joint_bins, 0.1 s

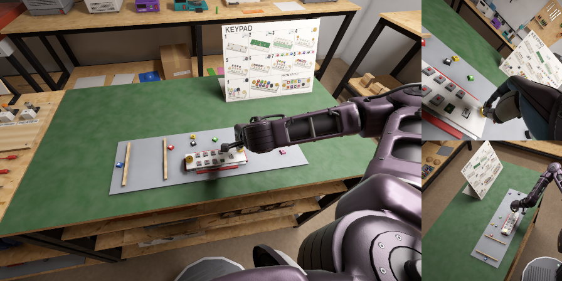R joints 90 72 -117 135 28 -73 98, 417 -260 74, 5 -2 -100, 95 -32 5, 3, tips 13 29 104, 13 51 105, 6 37 54, -9 35 49, -18 35 44. Torso joints 723. Base. Head -24 52. Camera 119 -33 558, 57 -25 -78, -40 -92 0

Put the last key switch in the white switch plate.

128 120 124 131 126 124 135 0 128 128 128 128 128 128 128 128 128 128 128 128 128 128 128 128 128 128 128 128 128
